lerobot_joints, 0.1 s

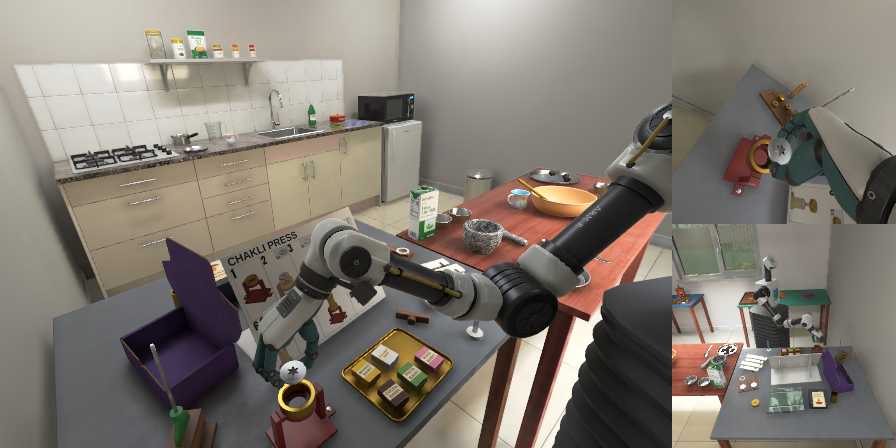R joints 39 1 82 14 -85 -19, 620 -201 158, 0 0 -100, 93 37 0, 38, tips 15 19 124, 23 73 125, 6 72 125, -11 42 56, -22 42 51. Torso joints 357. Base. Camera 598 200 594, -14 -90 -41, -98 17 -5
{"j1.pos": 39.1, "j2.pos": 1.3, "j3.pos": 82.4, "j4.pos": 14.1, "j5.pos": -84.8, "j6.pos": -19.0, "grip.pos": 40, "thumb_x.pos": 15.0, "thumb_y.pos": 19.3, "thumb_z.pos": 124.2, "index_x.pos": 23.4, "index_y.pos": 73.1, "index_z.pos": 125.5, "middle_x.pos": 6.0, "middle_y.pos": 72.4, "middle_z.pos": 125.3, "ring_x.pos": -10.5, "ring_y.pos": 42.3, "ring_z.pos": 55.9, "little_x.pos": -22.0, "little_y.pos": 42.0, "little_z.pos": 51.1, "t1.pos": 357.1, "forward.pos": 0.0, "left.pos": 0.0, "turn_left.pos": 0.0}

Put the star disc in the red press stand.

{"j1.pos": 38.5, "j2.pos": 1.3, "j3.pos": 81.5, "j4.pos": 14.1, "j5.pos": -83.4, "j6.pos": -19.3, "grip.pos": 25, "thumb_x.pos": 16.2, "thumb_y.pos": 30.7, "thumb_z.pos": 122.5, "index_x.pos": 22.6, "index_y.pos": 66.8, "index_z.pos": 124.5, "middle_x.pos": 6.0, "middle_y.pos": 66.0, "middle_z.pos": 123.2, "ring_x.pos": -10.8, "ring_y.pos": 42.5, "ring_z.pos": 55.6, "little_x.pos": -21.6, "little_y.pos": 41.9, "little_z.pos": 51.0, "t1.pos": 357.1, "forward.pos": 0.2, "left.pos": -0.2, "turn_left.pos": 0.0}
